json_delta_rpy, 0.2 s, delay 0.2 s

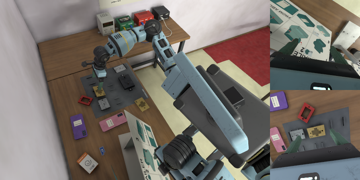R 394 -621 108, 27 -5 -96, -18 -98 0, 98. L 431 23 267, 0 0 -100, 0 100 0, 110. Base. Camera 639 82 984, -37 -47 -80, -81 59 2

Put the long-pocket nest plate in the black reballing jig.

{"right": {"position": {"x": -2.1, "y": 0.0, "z": -30.0}, "rotation": {"roll": -0.2, "pitch": 0.4, "yaw": 0.0}}}
